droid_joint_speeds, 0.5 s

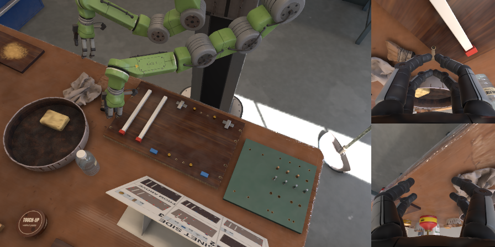R joints 78 -29 73 76 57 -129 -75, 216 -595 95, 24 -24 -94, 68 73 -1, 72, tips 18 -44 146, 18 44 146, -18 44 146, -18 -44 146. L joints -54 44 25 27 29 -95 -61, 477 -340 64, 17 -23 -96, 80 60 0, 2, tips 18 9 147, 18 -10 147, -18 -5 145, -18 6 146. Torso joints 648. Base. Camera 983 112 1064, -48 -12 -87, -30 95 3

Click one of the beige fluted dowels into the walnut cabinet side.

[0.00, 0.00, 0.00, 0.00, 0.00, 0.00, 0.00, 0.42, 0.000, 0.000, 0.000, 0.000, 0.000, 0.000, 0.000, 0.000, 0.000, 0.000, 0.000, 0.000, 0.00, -0.03, 0.02, 0.02, 0.01, -0.01, 0.00, 1.00, 0.000, 0.000, 0.000, 0.000, 0.000, 0.000, 0.000, 0.000, 0.000, 0.000, 0.000, 0.000, 0.000, 0.000, 0.000, 0.000]
